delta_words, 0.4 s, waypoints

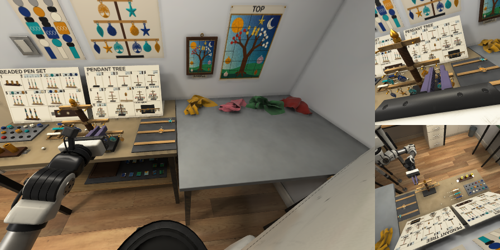R -329 324 347, -8 15 99, 100 0 8, 14. Base. Camera 482, 0 66 75, 100 0 0

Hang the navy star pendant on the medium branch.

R left 2 up 1 away 1 tipaway 1 close 14 B500500500
